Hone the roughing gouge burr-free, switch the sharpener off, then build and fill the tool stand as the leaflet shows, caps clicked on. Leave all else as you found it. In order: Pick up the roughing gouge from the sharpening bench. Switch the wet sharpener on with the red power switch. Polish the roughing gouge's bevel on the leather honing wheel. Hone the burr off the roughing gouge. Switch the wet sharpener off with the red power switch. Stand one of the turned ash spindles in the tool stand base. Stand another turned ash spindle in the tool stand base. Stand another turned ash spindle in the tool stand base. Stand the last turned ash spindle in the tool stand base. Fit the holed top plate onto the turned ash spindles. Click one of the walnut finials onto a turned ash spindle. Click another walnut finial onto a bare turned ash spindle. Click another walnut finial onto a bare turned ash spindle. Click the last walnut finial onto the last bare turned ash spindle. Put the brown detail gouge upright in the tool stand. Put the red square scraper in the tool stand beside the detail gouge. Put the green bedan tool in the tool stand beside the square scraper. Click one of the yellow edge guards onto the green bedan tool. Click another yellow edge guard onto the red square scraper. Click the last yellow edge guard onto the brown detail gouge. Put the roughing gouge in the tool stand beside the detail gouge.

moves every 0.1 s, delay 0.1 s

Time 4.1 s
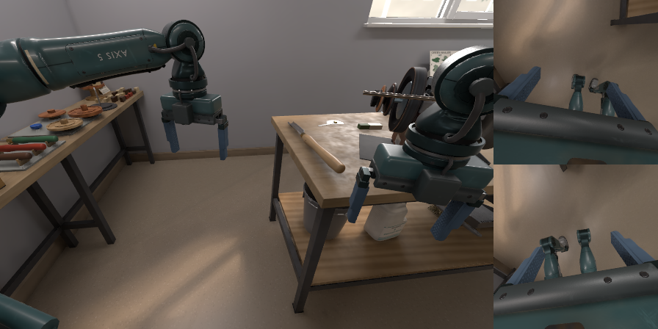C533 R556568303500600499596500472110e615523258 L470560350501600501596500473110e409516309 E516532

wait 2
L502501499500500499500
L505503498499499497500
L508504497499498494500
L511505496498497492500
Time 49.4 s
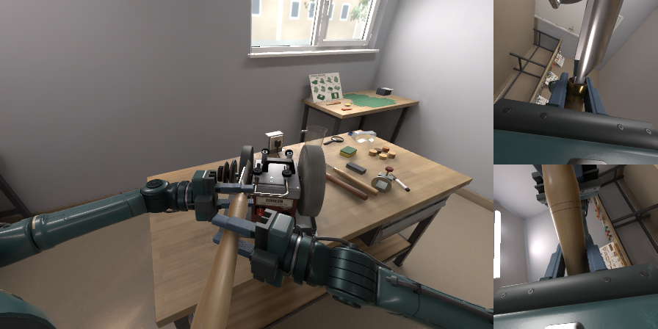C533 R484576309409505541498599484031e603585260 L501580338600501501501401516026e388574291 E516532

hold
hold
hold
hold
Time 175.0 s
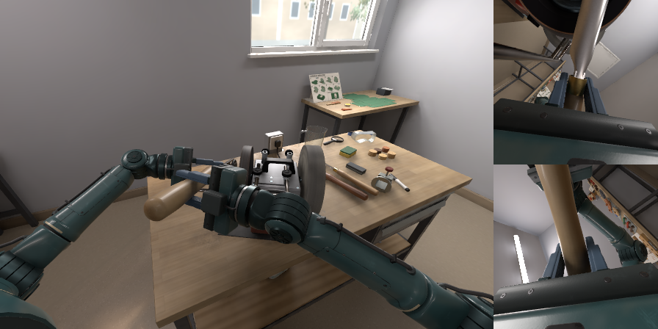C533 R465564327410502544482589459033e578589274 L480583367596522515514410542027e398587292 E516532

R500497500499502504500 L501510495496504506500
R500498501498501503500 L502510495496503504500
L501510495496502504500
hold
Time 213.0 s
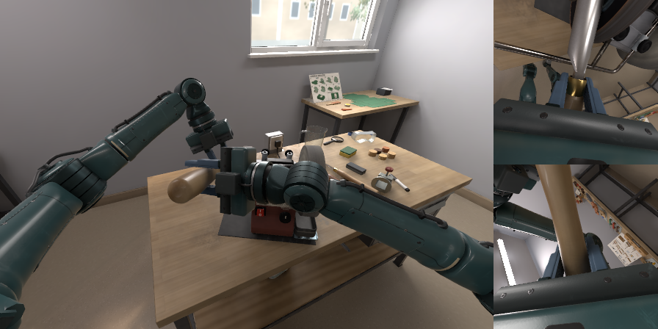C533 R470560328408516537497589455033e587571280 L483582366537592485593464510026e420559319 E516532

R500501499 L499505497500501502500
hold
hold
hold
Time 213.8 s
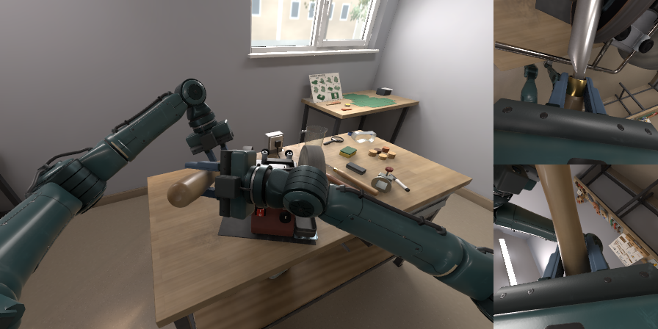C533 R470561328409515538496589455033e587573280 L483583365536592485593465510026e420559319 E516532

hold
hold
hold
hold
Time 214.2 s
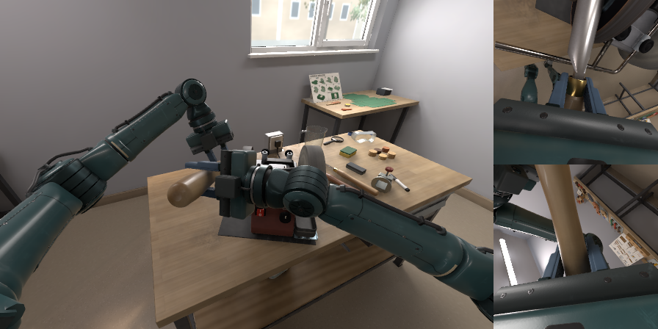C533 R470561328409515538496589455033e587573280 L483583365536592485593465510026e420559319 E516532

hold
hold
R501498500500500501500 L499504498500501501500
hold
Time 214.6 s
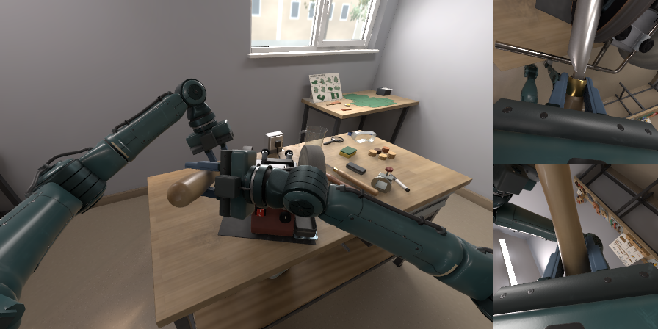C533 R470561328409515538496589455033e587573280 L483583365536592485593465509026e420559319 E516532

hold
R500499500
hold
L499504498499501501500
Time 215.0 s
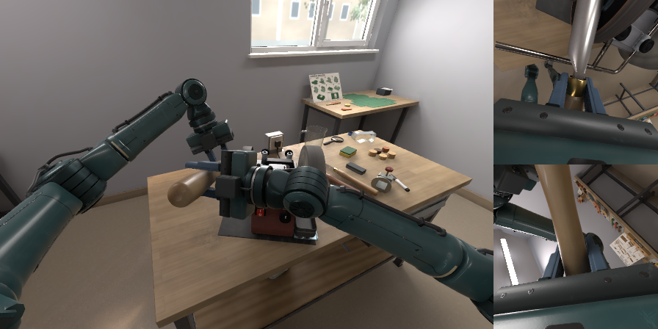C533 R470561328409514538495589455033e587573280 L483583365536592486593465509026e421559319 E516532

hold
hold
hold
hold
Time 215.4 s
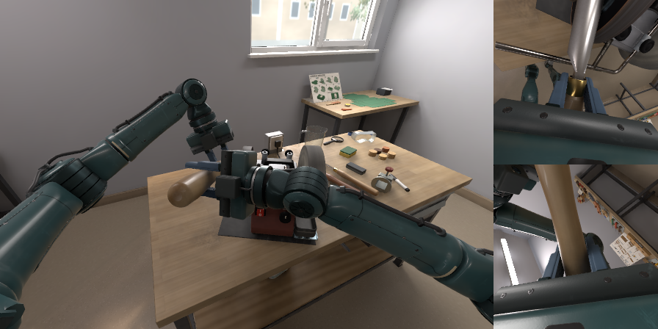C533 R470561328409514538495589455033e587573280 L483583366536592485593465509026e421559319 E516532

hold
R500498500501500500500
L499503498500501502500
hold
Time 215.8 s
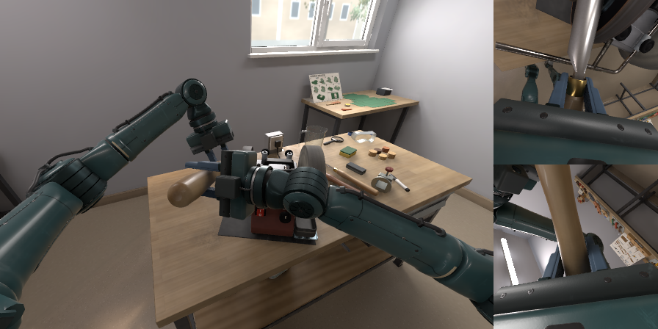C533 R470560328409514538495589455033e587573279 L483583365535592485594466509026e421559319 E516532

R501499499500500500500
hold
R500499500
R500499500
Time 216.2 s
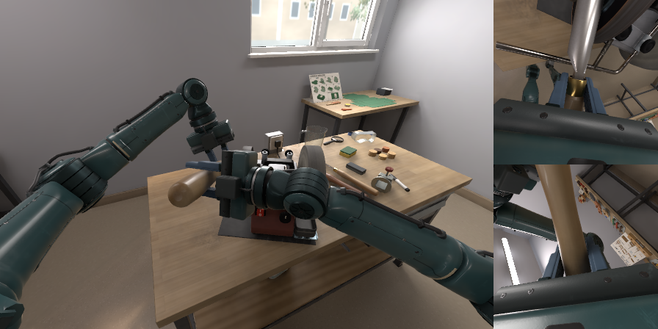C533 R470560328409513538494589455033e587574279 L483583365535593485594466509026e421559319 E516532

hold
hold
hold
R500499500500500500500 L499504498
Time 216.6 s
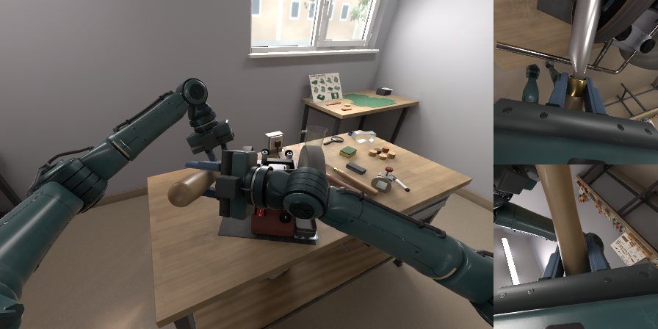C533 R470560328409513538494589455033e587574279 L483583365535593485594466509026e421559319 E516532

hold
hold
hold
hold
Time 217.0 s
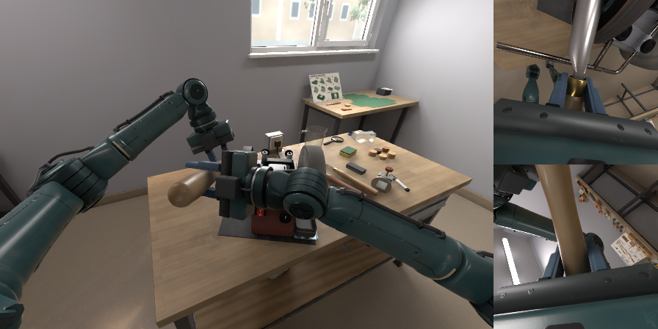C533 R470560328409513538494589455033e587574279 L483583365535593485594466509026e421559319 E516532

hold
hold
hold
hold
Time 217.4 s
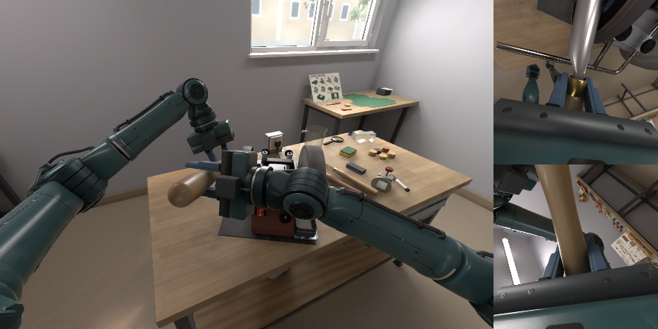C533 R470560328409513538494589455033e587574279 L483583365534593485594467509026e421559319 E516532

hold
hold
hold
hold
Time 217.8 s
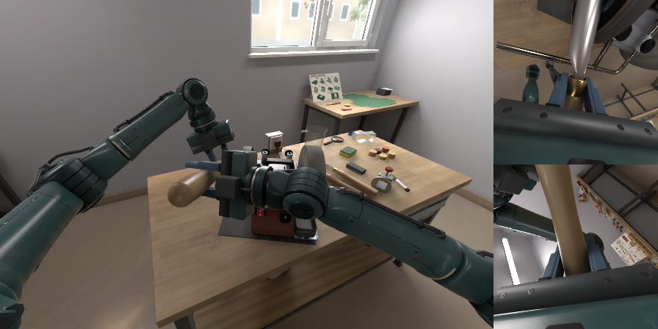C533 R470560328409513538494589455033e587574279 L483583365535593486594466509026e421559319 E516532

hold
hold
hold
hold
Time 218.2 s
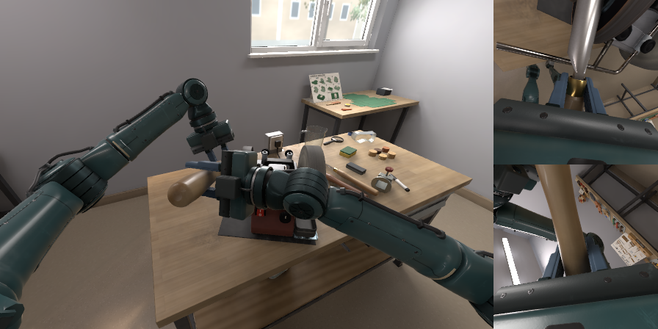C533 R470560328409513538494589455033e587574279 L483583365535593486594466509026e421559319 E516532

hold
hold
R500499500500500500513
hold
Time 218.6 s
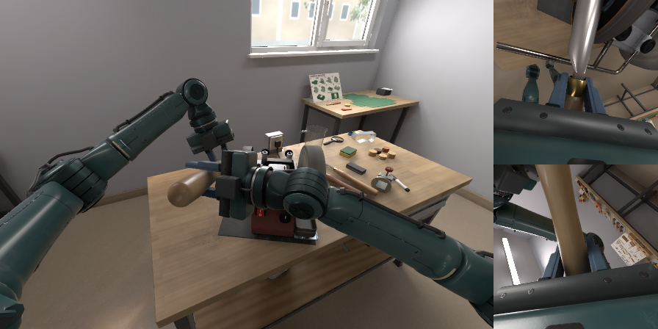C533 R470560328409513538494589455036e587574279 L483583365535593486594466509026e421559319 E516532

L499503498499501501500
R500500499
hold
R501497500 L500498499500502504500
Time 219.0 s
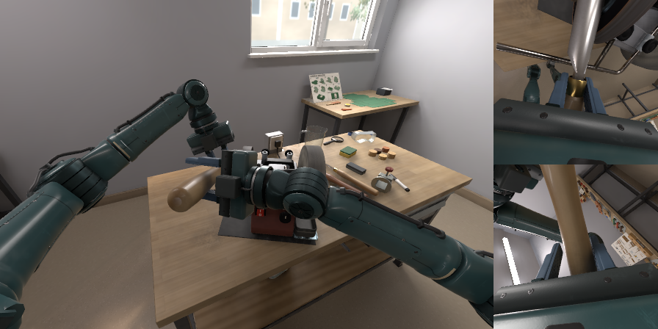C533 R470560328409513538494589456047e587574279 L483584365534593485594467508026e421559319 E516532

R503493501500499498500 L500494501501505510500e513486506
R504490502 L501490502502507514500e517475508
R504489502499499498500 L501488503503508514500e518471508
R503490502499499498500 L500487503502507513500e517474505
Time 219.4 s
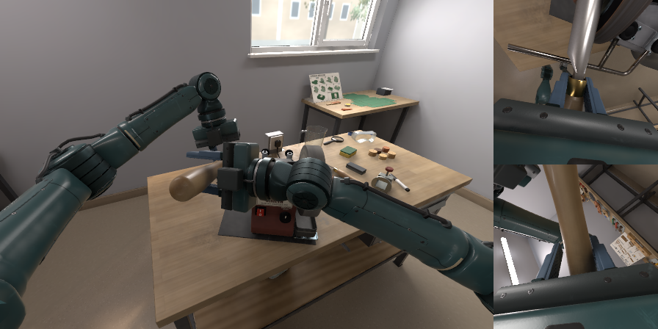C533 R471556329408515537497589455046e588569281 L483580366515598484599485499026e428550322 E516532

R503492502500499498500e500494502 L500488503502507513500e518476504
R503497502500499498500e504489501 L500493502502506512500e516481503
R502504501e505490500 L500501501502505509500e512489501
R502506501500500499500e503498499 L500504501501503505500
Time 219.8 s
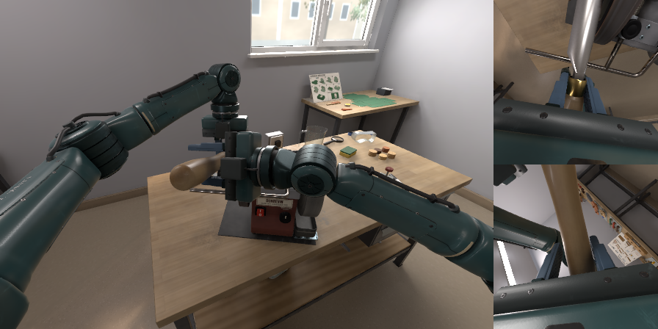C533 R472555330408517536499589455046e589565281 L483579367496599486599502490026e434542323 E516532

R500504500
L500498500500500501500
R500500499500500500460
R500500499500500500460
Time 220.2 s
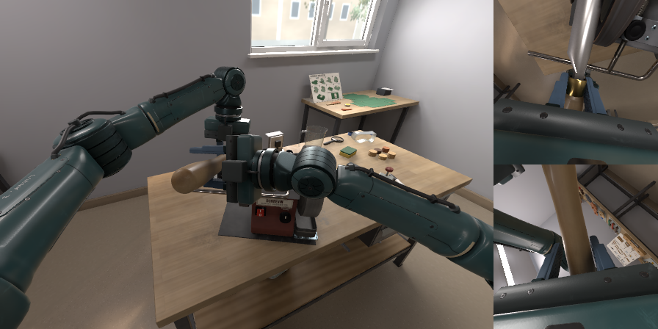C533 R473556330408518536500589455044e589565281 L483580367494599486599504489026e436542324 E516532

R500500499500500500460 L500499500
R500500500500500500465
hold
hold
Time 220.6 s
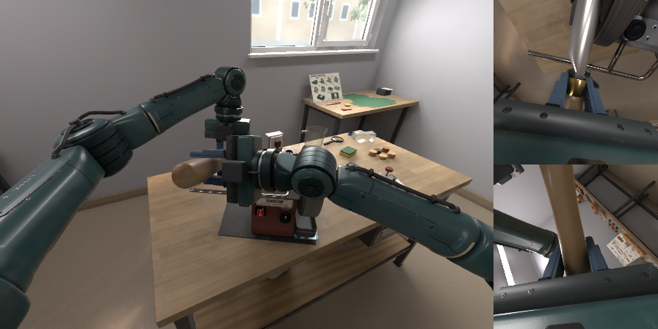C533 R473556330408518536500589455033e589565281 L483580367494599486599504489026e436542324 E516532

R500499499
hold
hold
hold
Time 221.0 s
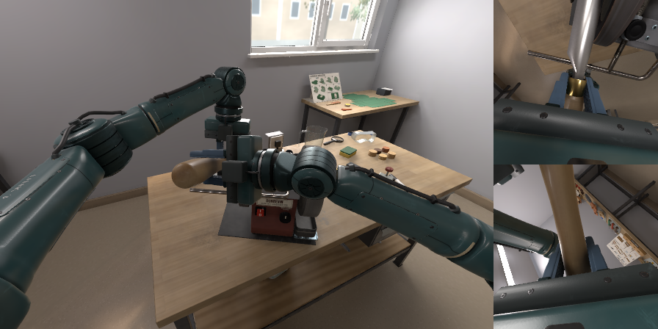C533 R473556330408518536500589455033e589565281 L483580367494599486599504489026e436542324 E516532

hold
hold
hold
hold
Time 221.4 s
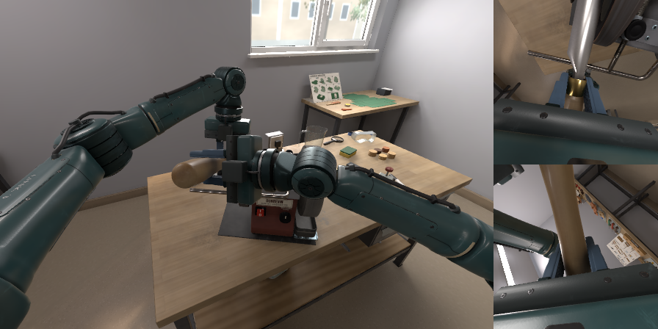C533 R473556330408518536500589455033e589565281 L483580367494599486599504489026e436542324 E516532

hold
hold
hold
hold
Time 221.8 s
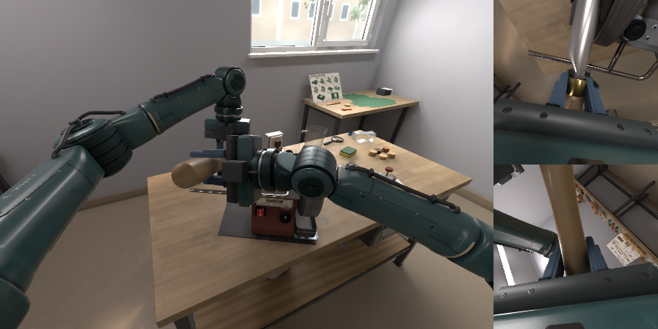C533 R473556330408518536500589455033e589565281 L483580367494599486599504489026e436542324 E516532

hold
R499504498 L500503499e497499499
R499508497500499499500 L499507498500499499500e494499499
R499509496 L499508497e493499499
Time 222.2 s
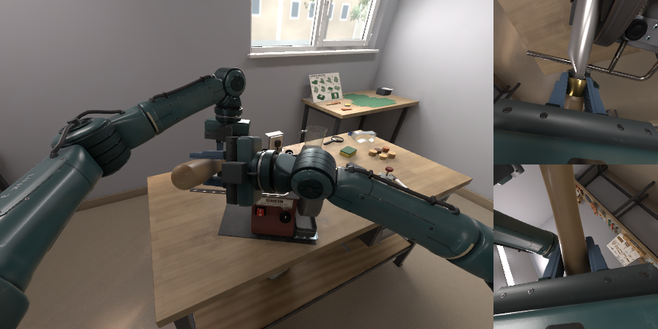C533 R472557329408519535500589455033e589566281 L483581367495599486599504489026e434541323 E516532

R499507496 L500507496e493500498
R500506496 L500506496e497501500
R500505497 L500506496e497503499
hold
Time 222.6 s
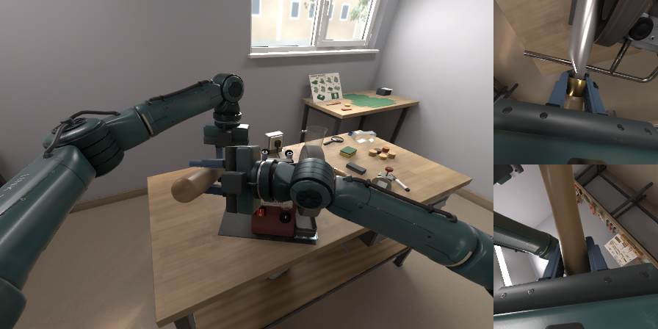C533 R472560328408518535501590456033e590568280 L483583366495599487599503490026e432542323 E516532

hold
hold
hold
hold
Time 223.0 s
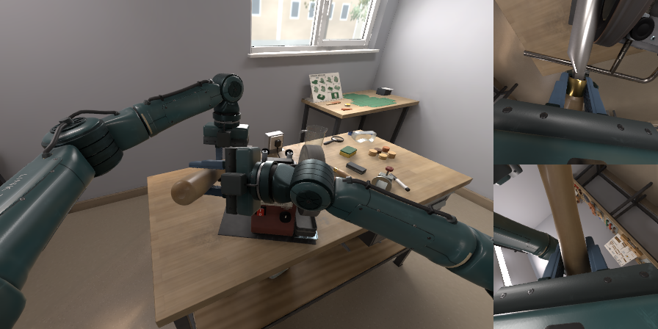C533 R472560328408518535501590456033e590568280 L483583366495599486599503490026e432541323 E516532

hold
hold
hold
hold
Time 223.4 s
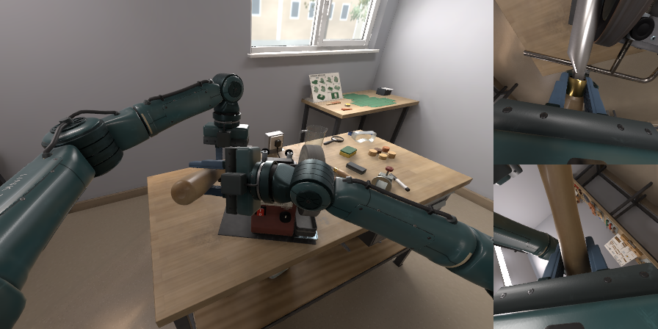C533 R472560328408518535501590456033e590568280 L483583366495599486599503490026e432541323 E516532

hold
hold
hold
hold
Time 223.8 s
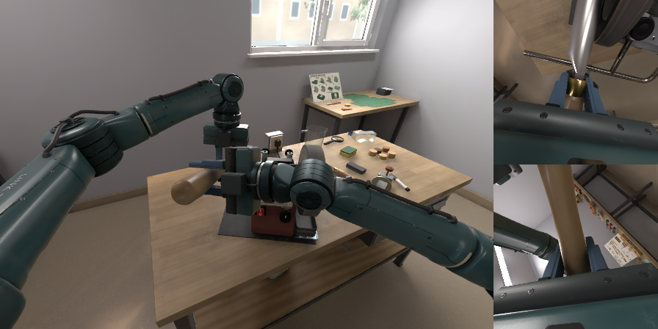C533 R472560328408518535501590456033e590568280 L483583366495599486599503490026e432541323 E516532

hold
hold
hold
hold
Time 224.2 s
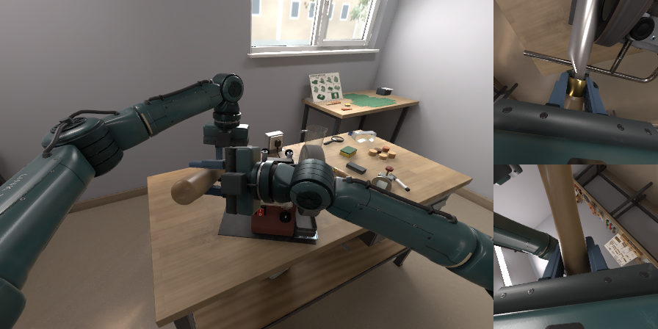C533 R472560328408518535501590456033e590568280 L483583366495599486599503490026e432541323 E516532

hold
hold
hold
hold
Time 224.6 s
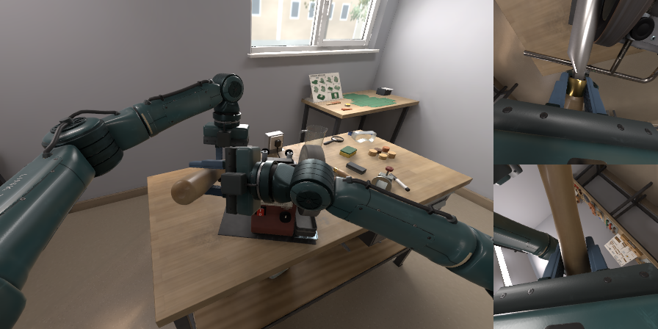C533 R472560328408518535501590456033e590568280 L483583366495599486599503490026e432541323 E516532

R499500499499501501500 L500504497500501501500
R499500499499501502500 L499504497500502502500e498497499
R499499499 Le500495500
L499503497499501501500
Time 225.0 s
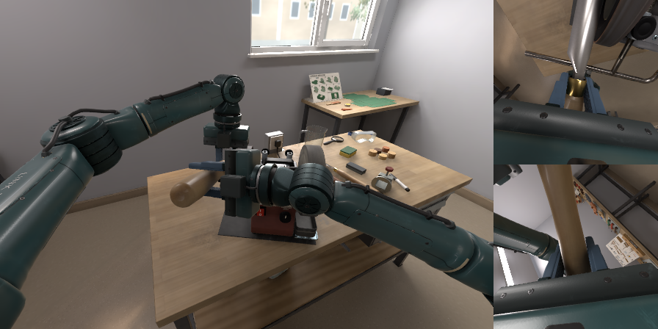C533 R472561327408516536499590456033e589570280 L483583366494599487599505489026e432540323 E516532

R500500500499501500500
hold
R500499500499500500500 L500504498
L500503498499500501500
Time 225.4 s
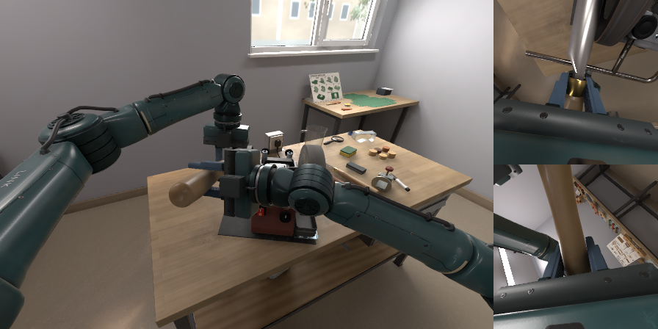C533 R472561327408516537498590456033e589570280 L483583365493599487599505488026e432540323 E516532

hold
hold
hold
R500499500499500500500
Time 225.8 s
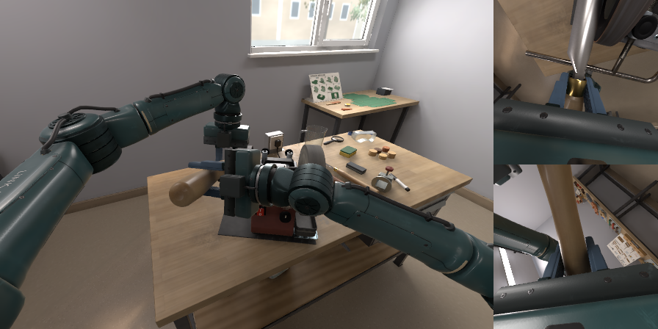C533 R472560327408516537498590456033e589570280 L483583365493599487599505488026e432540323 E516532

hold
hold
hold
L500504498500501501500
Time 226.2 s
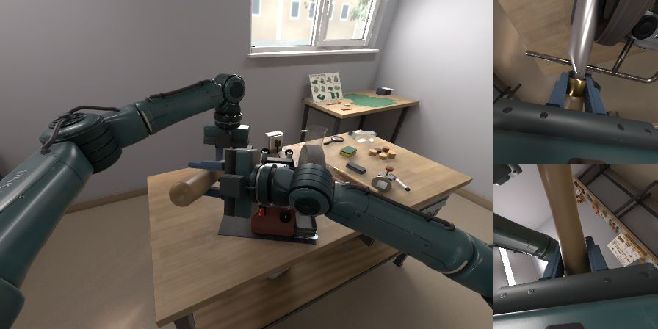C533 R472560327408516537498590456033e589570280 L483583365493599487599506488026e432540323 E516532

hold
R500499500499500500500
hold
hold
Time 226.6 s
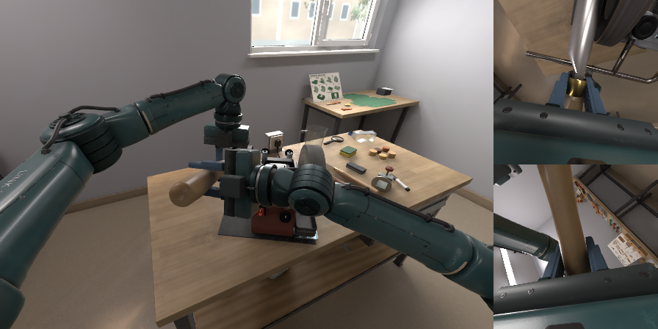C533 R472560327408515537497590456033e589571279 L483583365492599487599506488026e432540323 E516532

R500499500499500500500
hold
hold
L500504498499500501500
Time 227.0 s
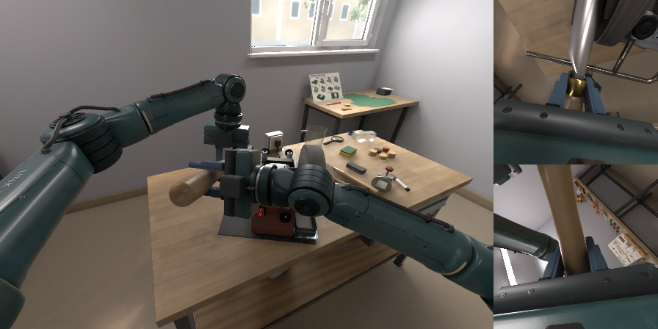C533 R472560327408515537497590456033e589571279 L483583365492599487599506488026e433540323 E516532

hold
hold
R500500499499501500500 L500504497500501501500
hold
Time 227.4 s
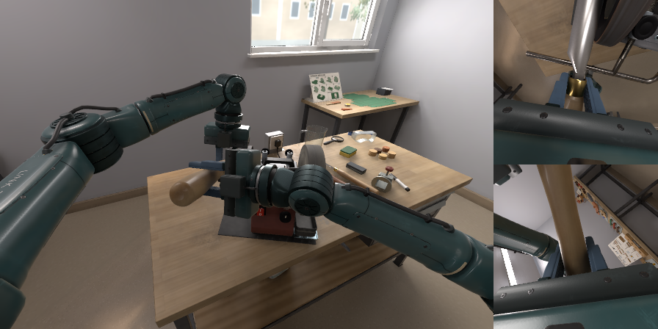C533 R472560327409515538496590456033e589572279 L483583365492599487599507487026e433540323 E516532

R500499500499500500500
L500503498499500501500
hold
hold
